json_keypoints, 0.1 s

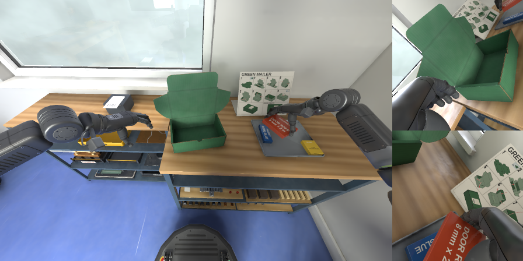R 554 -379 91, 0 0 -100, 89 46 0, 96, tips 15 -19 119, 21 112 121, 4 111 122, -12 111 120, -28 103 103. L 455 216 138, 20 -16 -97, -74 62 -26, 83, tips 15 3 124, 21 -95 125, 4 -96 125, -13 -97 122, -27 -97 106. Base. Head 0 42. Camera 124 0 519, 68 0 -74, 0 -100 0
{"right": {"points": [554.3, -378.5, 211.1, 502.3, -405.4, 91.4, 605.5, -352.6, 90.8], "thumb": [15.4, -18.8, 119.4], "index": [21.4, 112.1, 121.3], "middle": [3.8, 110.8, 122.2], "ring": [-12.2, 110.8, 119.6], "little": [-27.7, 103.1, 102.8]}, "left": {"points": [430.5, 235.0, 254.1, 416.2, 247.7, 124.9, 493.0, 184.1, 151.3], "thumb": [14.8, 2.6, 124.2], "index": [21.0, -95.4, 125.2], "middle": [3.6, -95.7, 125.4], "ring": [-12.7, -96.5, 121.6], "little": [-27.5, -97.4, 105.9]}, "base": [0.0, 0.0, 0.000], "head": [0.002, 0.727]}

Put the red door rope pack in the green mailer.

{"right": {"points": [558.0, -343.8, 220.5, 511.1, -378.2, 100.6, 604.0, -309.2, 100.4], "thumb": [13.2, -10.1, 121.4], "index": [20.4, 97.6, 126.0], "middle": [3.6, 106.7, 123.2], "ring": [-12.4, 108.1, 120.7], "little": [-27.6, 103.1, 102.8]}, "left": {"points": [430.5, 235.1, 253.7, 416.3, 247.7, 124.5, 493.0, 184.1, 151.0], "thumb": [14.8, 2.5, 124.2], "index": [21.0, -95.6, 125.2], "middle": [3.6, -95.9, 125.4], "ring": [-12.6, -96.0, 121.8], "little": [-27.4, -97.0, 106.3]}}
